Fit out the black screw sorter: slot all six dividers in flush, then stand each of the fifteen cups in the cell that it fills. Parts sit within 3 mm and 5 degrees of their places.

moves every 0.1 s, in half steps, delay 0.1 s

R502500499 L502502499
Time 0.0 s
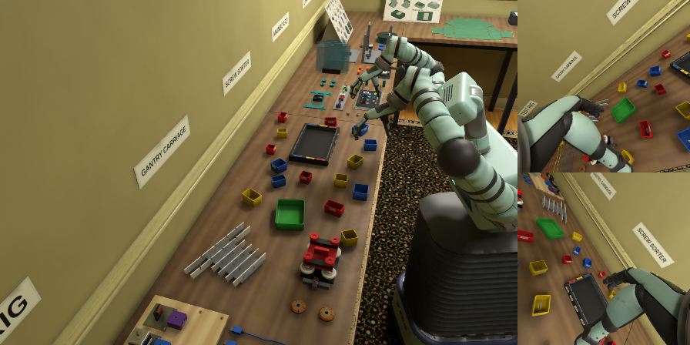C536 R600675605500600500400500498081t513490603i520589604m505590605e675671642 L585665515500600500600500502081t513510603i518411604m503410605e617639442

hold
Ri501500500
Rm501500500 L503500497
Ri502500500m502500500
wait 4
R502502499500498500500i500499500
R498502501500488500500t500506501i500491501m500494500
R492500506500476500500t500511501i500486501m500488500
R486502513500458500500t500512501i500487501m500488500
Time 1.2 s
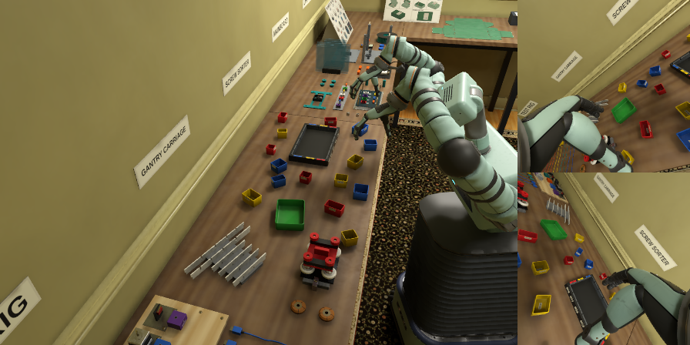C536 R599675605500600500400500492079t513493604i520583605m505586605e675671642 L585665515500600500600500502081t513510603i518411604m503410605e617639442

R480502517500440500500t500512500i500488500m500488500
R477500520501432502500t500511500i500489500m500488500
R477500520501434502500t500512500i500490500m500488500
R484502512500452500500t500512500i500488500m500488500
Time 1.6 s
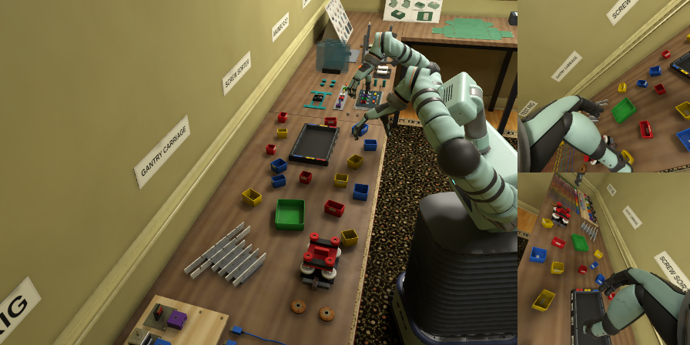C536 R594675610500600500414500449049t513508605i520567606m505570605e671672643 L585665515500600500600500502081t513510603i518411604m503410605e617639442

R492502506500474500500t500511500i500488500m500488500
R499502504502484501500t500510500i500494500m500489500e479506502
R499500502502486501500t500509500i500495500m500495500
R497500503500486500500t500504500m500496500e472510504
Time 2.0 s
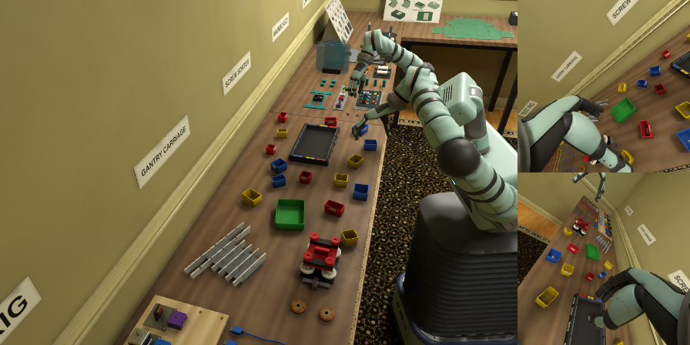C536 R592676611500600500427500432023t513521605i520556606m505556606e666673643 L585665515500600500600500502081t513510603i518411604m503410605e617639442

R496500505500486500500t500501499i500497499m500498499e469518506
R497500503502486501500t501508497i499495498m500494498e468514503
R498500499502488501500t500502500i500501500m500499500
R499500498502492501500t500500501i500502501e483502501
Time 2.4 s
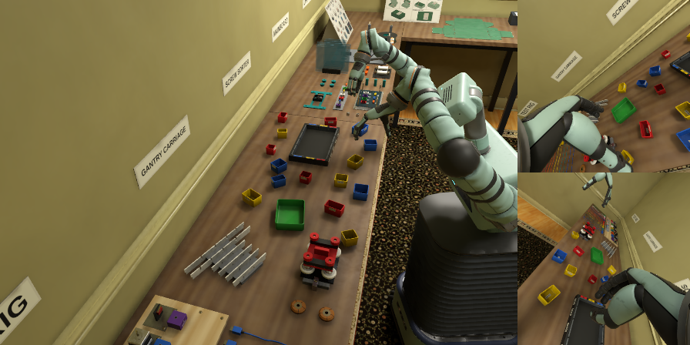C536 R591676613500600500435500424012t513527603i519551604m505552604e661676644 L585665515500600500600500502081t513510603i518411604m503410605e617640442

R502502499502494501500m500502501e487506500
hold
R502502499
R501500498499500502500
